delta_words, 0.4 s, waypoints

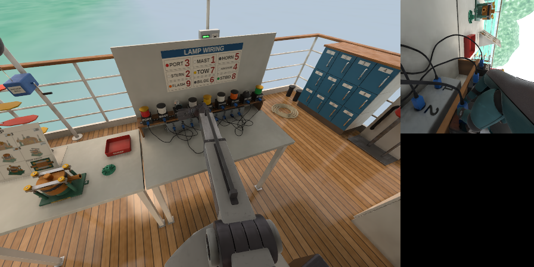R -141 685 854, -30 63 72, -92 1 -39, 0, tips 17 37 122, 16 61 122, 7 32 70, -8 29 65, -17 31 57. Base. Camera 836, 0 71 71, 100 0 0

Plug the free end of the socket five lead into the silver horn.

R left 2 down 1 away 11 tipaway 0t504538477i508461480m500500500r500499500l500500501 B500501500
